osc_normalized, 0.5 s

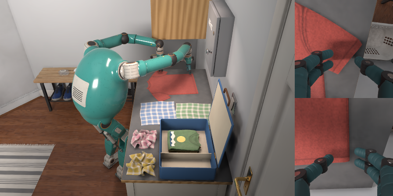R 706 -223 36, 12 -8 -99, 69 73 3, 38, tips 0 -28 145, 12 27 146, -12 27 146. L 573 -12 39, 4 -1 -100, 69 72 2, 38, tips 0 28 145, 12 -27 146, -12 -27 147. Base. Camera -849 -1404 1187, 54 60 -59, 72 -69 -4

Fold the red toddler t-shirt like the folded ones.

[0.003, -0.003, -0.096, 0.000, 0.000, 0.000, 0.40, 0.000, 0.000, 0.000, 0.000, 0.000, 0.000, 0.000, 0.000, 0.000, 0.005, -0.001, -0.098, 0.000, 0.000, 0.000, 0.39, 0.000, 0.000, 0.000, 0.000, 0.000, 0.000, 0.000, 0.000, 0.000, 0.000, 0.000, 0.000]
